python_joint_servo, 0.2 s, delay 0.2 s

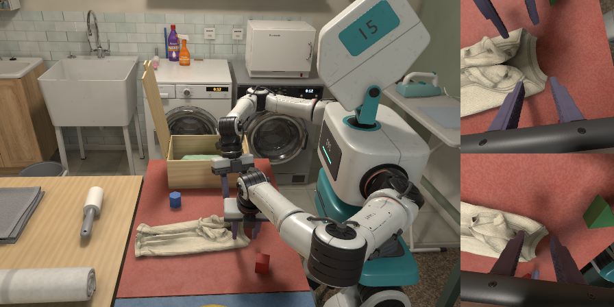R joints 89 31 -86 104 -77 76 -37, 401 -14 54, -12 35 -93, -95 -32 0, 46. L joints 108 50 -110 122 -76 59 -21, 379 101 46, 1 -36 -93, -100 -4 0, 46. Torso joints 316. Base. Camera 446 893 773, -2 -87 -50, -100 0 3
right.servo_j([1.552, 0.546, -1.504, 1.824, -1.350, 1.322, -0.642])
right.gripper.move(0.046)
left.servo_j([1.892, 0.866, -1.919, 2.137, -1.318, 1.026, -0.358])
left.gripper.move(0.046)
torso.move(0.316)
base.move(0.000, 0.000, 0.000)

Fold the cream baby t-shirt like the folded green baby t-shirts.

right.servo_j([1.538, 0.525, -1.512, 1.795, -1.350, 1.333, -0.701])
left.servo_j([1.873, 0.852, -1.926, 2.127, -1.330, 1.018, -0.369])
